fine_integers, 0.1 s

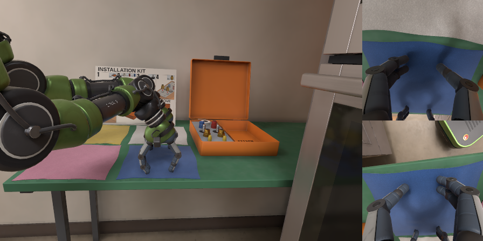R 578 0 20, 0 0 -100, -79 61 0, 56, tips 0 -37 146, 12 36 147, -12 36 147. L 685 139 20, 0 0 -100, 79 -61 0, 56, tips 0 37 145, 12 -36 147, -12 -36 147. Base. Camera 225 -473 343, 65 71 -27, 74 -67 5
57809,-19,1996,-13904,28159,30,5586,0,-3719,14576,1151,3578,14678,-1152,3576,14665,68504,13913,2005,28148,13883,33,5596,0,3711,14545,1151,-3594,14672,-1152,-3595,14672,0,0,0

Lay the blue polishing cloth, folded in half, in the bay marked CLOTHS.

57792,-56,1818,-13905,28160,32,5643,0,-3746,14578,1152,3607,14679,-1152,3632,14658,68496,13871,1753,28150,13886,30,5641,0,3738,14548,1152,-3630,14676,-1151,-3630,14676,2,7,-4
